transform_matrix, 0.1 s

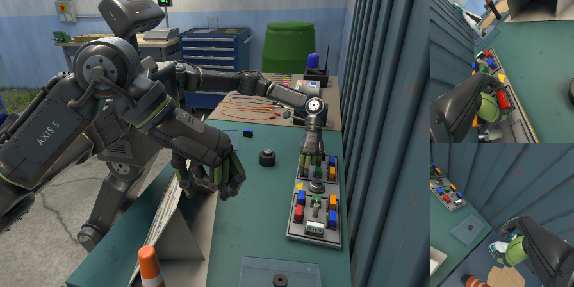R 405 -418 382, 0 0 -100, 96 26 0, 35, tips 15 22 124, 24 72 125, 7 72 125, -10 40 66, -22 39 60. L 540 207 43, 0 -1 -100, 2 100 -1, 39, tips 15 -20 124, 23 -74 125, 6 -74 125, -10 -42 56, -22 -42 51. Base. Camera 543 -759 660, -30 83 -48, 95 31 -5
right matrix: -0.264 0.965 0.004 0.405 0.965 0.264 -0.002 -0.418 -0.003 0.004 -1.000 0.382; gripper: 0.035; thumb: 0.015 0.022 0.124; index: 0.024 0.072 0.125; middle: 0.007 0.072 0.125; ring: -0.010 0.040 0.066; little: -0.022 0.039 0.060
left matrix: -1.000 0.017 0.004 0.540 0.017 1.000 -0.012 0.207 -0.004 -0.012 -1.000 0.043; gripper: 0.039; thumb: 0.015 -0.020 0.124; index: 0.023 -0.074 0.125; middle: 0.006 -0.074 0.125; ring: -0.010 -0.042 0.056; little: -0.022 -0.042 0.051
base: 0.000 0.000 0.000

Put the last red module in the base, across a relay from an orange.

right matrix: -0.264 0.964 0.005 0.405 0.964 0.264 -0.002 -0.418 -0.004 0.004 -1.000 0.382; gripper: 0.036; thumb: 0.015 0.021 0.124; index: 0.024 0.071 0.125; ring: -0.010 0.041 0.066; little: -0.021 0.039 0.060
left matrix: -1.000 0.018 0.004 0.540 0.017 1.000 -0.012 0.207 -0.004 -0.012 -1.000 0.046; gripper: 0.041; thumb: 0.015 -0.018 0.124; index: 0.023 -0.076 0.125; middle: 0.006 -0.076 0.125; little: -0.021 -0.041 0.051
